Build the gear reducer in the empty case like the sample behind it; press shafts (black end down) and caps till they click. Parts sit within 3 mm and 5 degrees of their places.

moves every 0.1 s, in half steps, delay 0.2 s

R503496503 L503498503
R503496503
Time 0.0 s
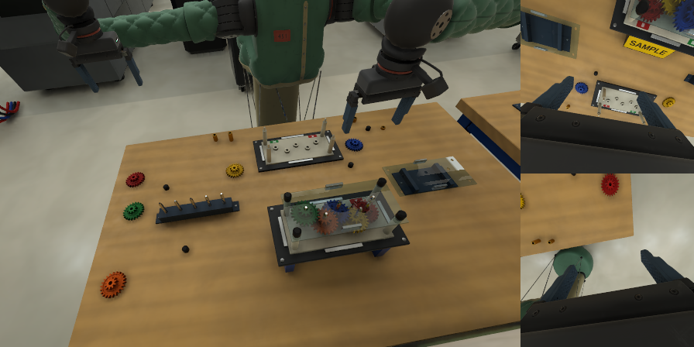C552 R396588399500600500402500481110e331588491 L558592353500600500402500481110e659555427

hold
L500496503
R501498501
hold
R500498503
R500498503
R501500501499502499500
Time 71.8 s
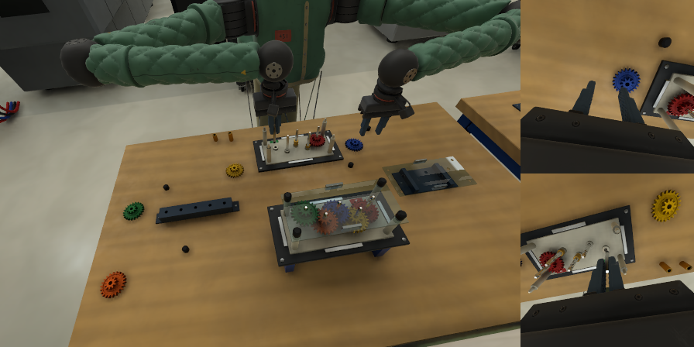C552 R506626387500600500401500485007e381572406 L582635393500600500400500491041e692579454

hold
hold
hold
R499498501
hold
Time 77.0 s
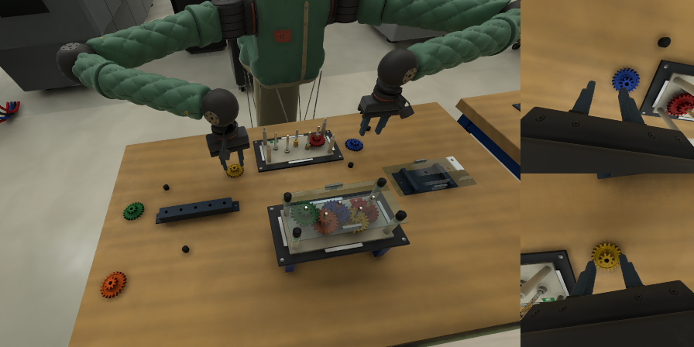C552 R472643367500600500404500471041e360583426 L582635393500600500400500491041e692580454

hold
hold
R500496503500500500460
hold
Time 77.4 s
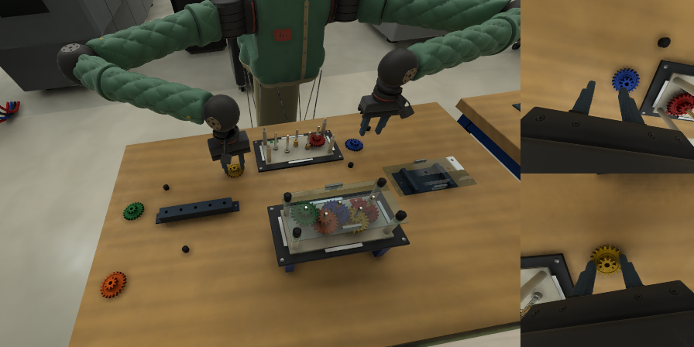C552 R472645367500600500404500471041e360583426 L582635393500600500400500491041e692579454

R501496501
hold
hold
hold
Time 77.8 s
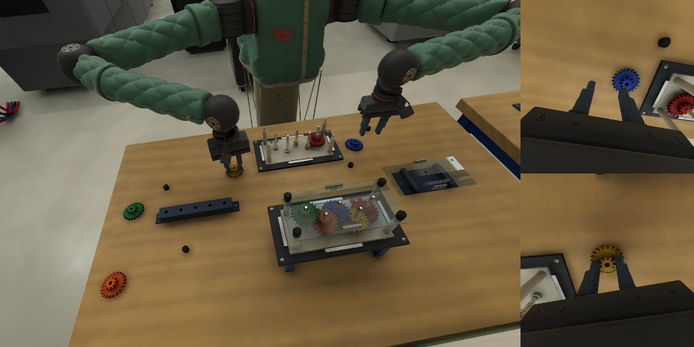C552 R472645367500600500404500471027e360583426 L582635393500600500400500491041e692579454

R501492501
R503472503
R504446504
R517418509499502501500
R532400513499504501500e523464475
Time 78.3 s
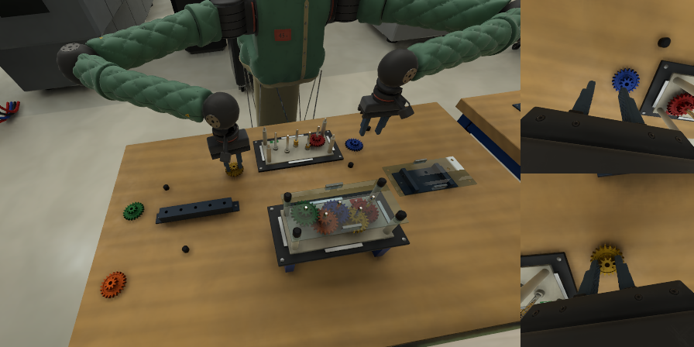C552 R472638367500600500404500472027e360581426 L582635393500600500400500491041e692579454

R556404520500506500500e539462459
R575416525501508501500e551464447
R593436529501510501500e567470434
R603456534500512500500e576474431
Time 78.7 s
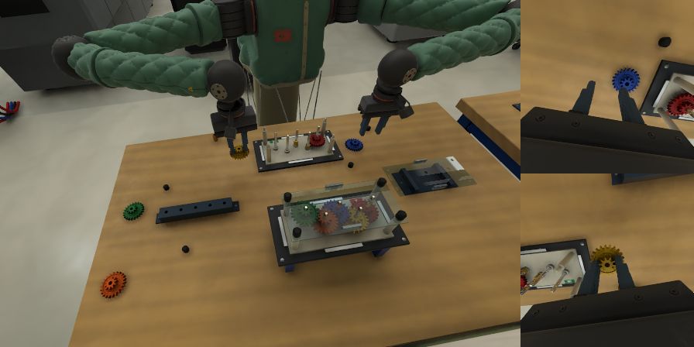C552 R482621370500600499403500475027e367574420 L582635393500600500400500491041e692579454

R609472536499514499500e583480430
R611482539500514500500e590480429 L500496503
R611490539501512499500e593484432
R613496538501512499500e598484434
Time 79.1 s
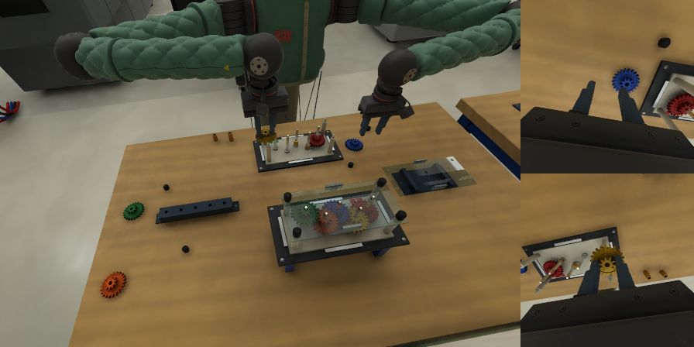C552 R506615378499600500401499486027e382568407 L582635393500600500400500491041e692579454

R611504536499514499500
R604514535499512499500
R576522526500508500500
R544528516501506499500
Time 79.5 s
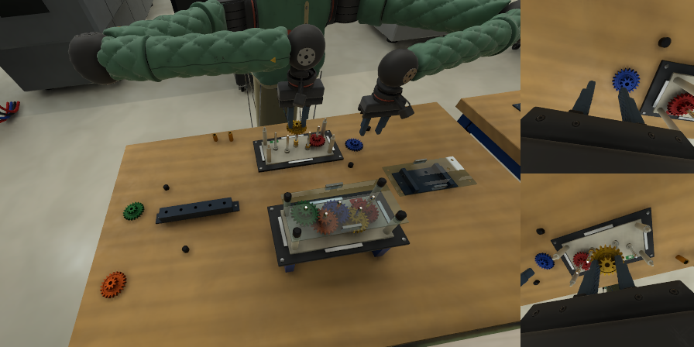C552 R528617385500600499400500494027e401565395 L582635393500600500400500491041e692579454

R517518509
hold
hold
R499498501
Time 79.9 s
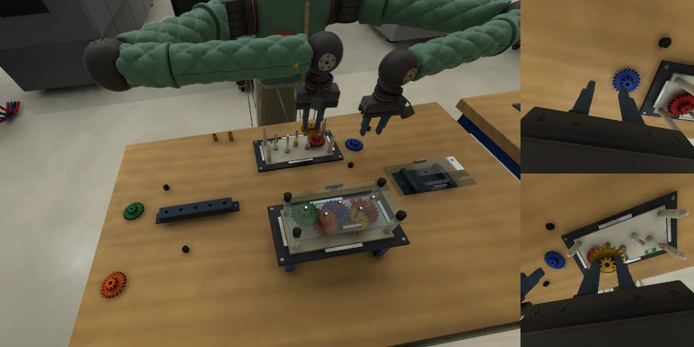C552 R532620386500600500400500496027e406567391 L582635393500600500400500491041e692579454

hold
hold
hold
hold
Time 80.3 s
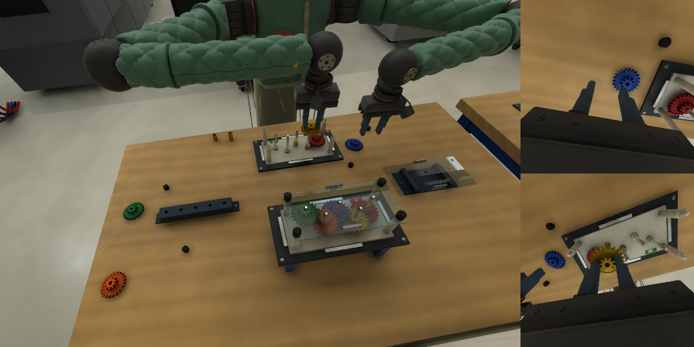C552 R532621386500600500400500496027e407567391 L582635393500600500400500491041e692579454

R497498503
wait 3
R499506501499502501500
R500516503499504501500
R500530503
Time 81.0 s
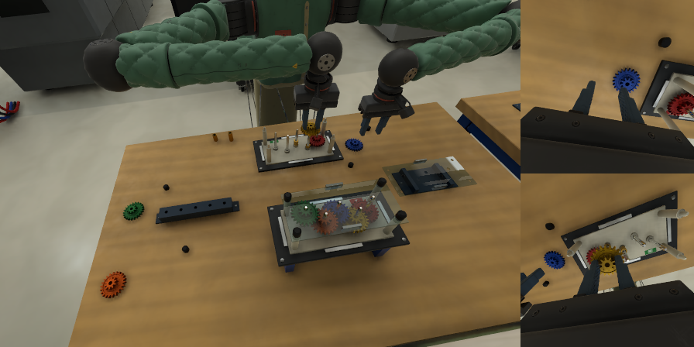C552 R532621386500600500400500496027e406567391 L582635393500600500400500491041e692579454

R499540501
R499552501e503530494
R499556501e503530494
R500546503e506526494
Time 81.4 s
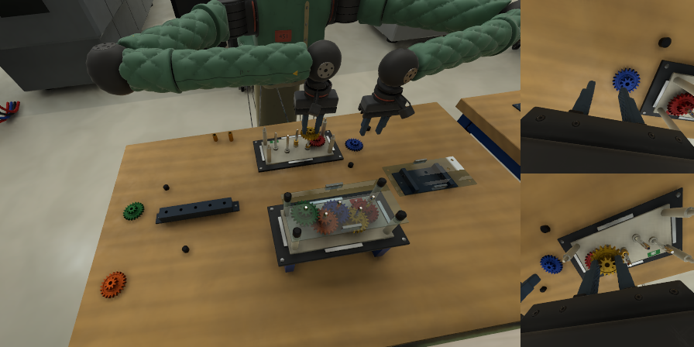C552 R532628386499600500400499498027e407571391 L582635393500600500400500491041e692579454

R500530503499498499500
R499512501
R499500501500500500510
R499498501500500500508
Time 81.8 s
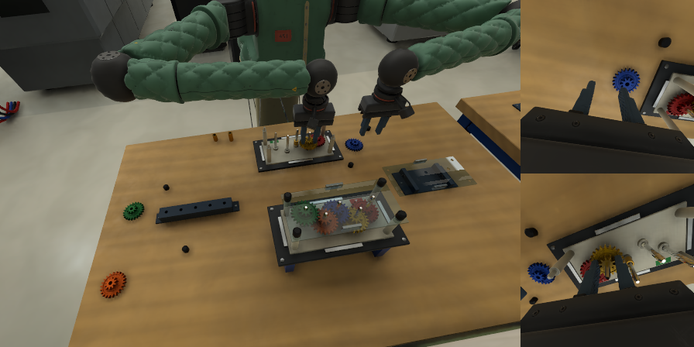C552 R532637386500600499400500497027e407574390 L582635393500600500400500491041e692579454

hold
hold
R500492503
R500474503
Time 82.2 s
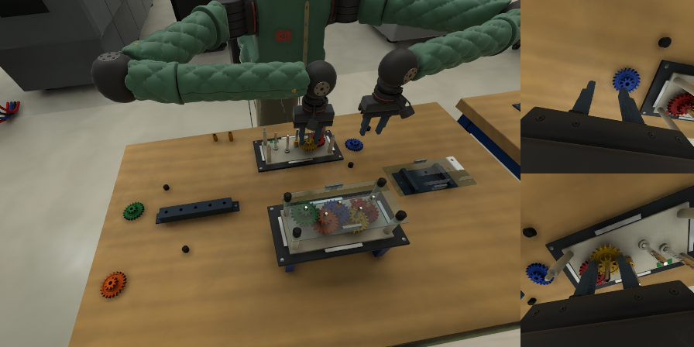C552 R532637386500600499400500497035e407574390 L582635393500600500400500491041e692579454

R499448501 L496498501
R497418503 L479500498
R489402506500500500493e494458508 L459502495
R462410512500498500500e470462521 L448510492
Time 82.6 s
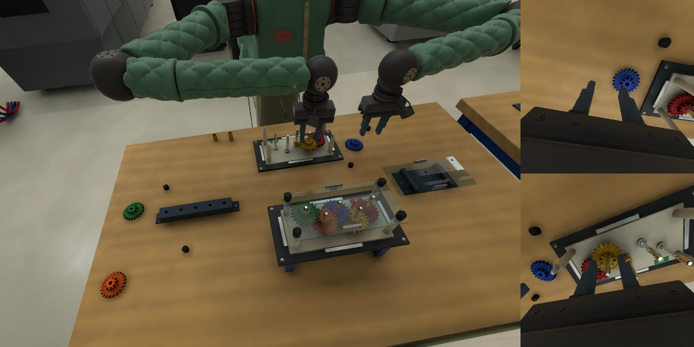C552 R532628386500600499400500497035e406570391 L581635392500600500400500491041e691580453

R429432519e437480536 L453514492
R405470526501496499500e412502550 L470510495
R394500529500494500500
R392516530501494501500 L497498503
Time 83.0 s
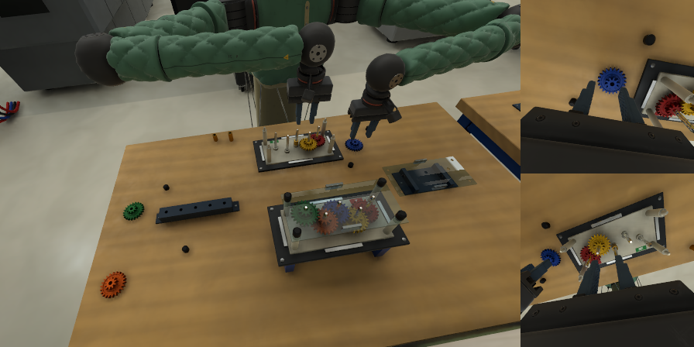C552 R523614389500600499400500496028e394564399 L573638391500600500400500491041e685581446

R392522530501494501500
R392524530501494501500
R394526529500494500500e407532583
R395528527500494500500e413526588
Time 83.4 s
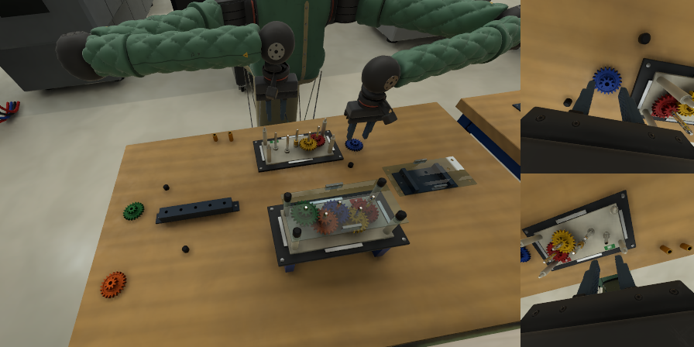C552 R498619395500600500400500491028e373570414 L572638391500600500400500491041e685581446

R396530529500494500500
R402536529501494501500
R412542525500496503500
R436542518
